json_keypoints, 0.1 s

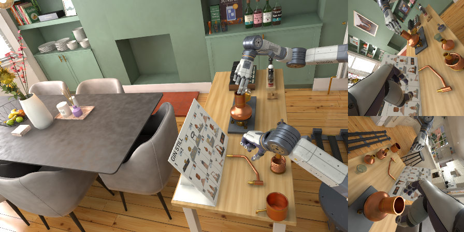R 649 -86 255, 35 0 -94, 1 100 0, 67, tips 15 6 125, 24 88 125, 6 88 125, -10 41 63, -22 39 57. L 582 324 212, 35 0 -94, -38 91 -14, 14, tips 15 -26 124, 16 -67 126, 6 -44 74, -10 -40 66, -21 -39 59. Base. Camera 542 976 899, 36 -74 -58, -93 -29 -21
{"right": {"points": [607.6, -86.0, 367.5, 648.8, -129.5, 254.9, 649.5, -42.8, 255.1], "thumb": [15.1, 6.0, 124.6], "index": [24.1, 87.7, 125.5], "middle": [6.2, 87.7, 125.4], "ring": [-9.8, 40.9, 63.4], "little": [-21.9, 39.4, 57.0]}, "left": {"points": [540.7, 324.0, 324.6, 575.9, 339.6, 209.6, 589.0, 308.3, 214.5], "thumb": [15.1, -26.2, 124.2], "index": [15.6, -67.2, 125.5], "middle": [6.0, -43.8, 74.3], "ring": [-9.8, -40.2, 66.1], "little": [-21.1, -39.1, 59.4]}, "base": [0.0, 0.0, 0.000]}

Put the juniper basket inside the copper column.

{"right": {"points": [600.9, -85.6, 368.1, 642.1, -122.5, 255.4, 642.8, -49.0, 255.5], "thumb": [15.1, 14.0, 124.6], "index": [24.1, 78.7, 125.5], "middle": [6.2, 78.7, 125.4], "ring": [-9.8, 40.0, 65.8], "little": [-20.9, 39.4, 59.5]}, "left": {"points": [540.6, 324.1, 324.6, 575.8, 339.6, 209.7, 588.9, 308.4, 214.6], "thumb": [15.0, -26.4, 124.2], "index": [16.0, -68.2, 124.9], "middle": [5.5, -44.5, 74.7], "ring": [-9.8, -40.3, 65.9], "little": [-20.8, -39.1, 59.3]}, "base": [0.0, 0.1, 0.000]}
